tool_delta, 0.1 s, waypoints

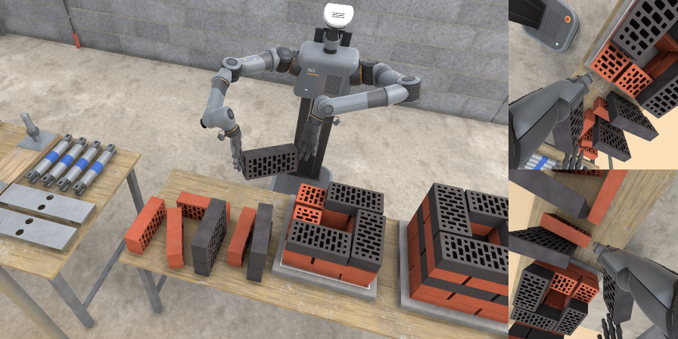R 42 1037 1057, 85 38 -37, -31 92 24, 28, tips 58 103 74, 33 143 96, 6 153 101, -23 151 88. L 253 1044 1115, -52 38 -76, -9 -92 -39, 28, tips 58 -103 74, 33 -143 97, 6 -153 101, -23 -154 83. Base. Camera 1455, 3 72 69, 100 -5 0

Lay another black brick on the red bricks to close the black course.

R476452548510483496501t500500500i500500500m500501500r503469528 L508513462490529473501t500500500i500501500r504533532 B500500500
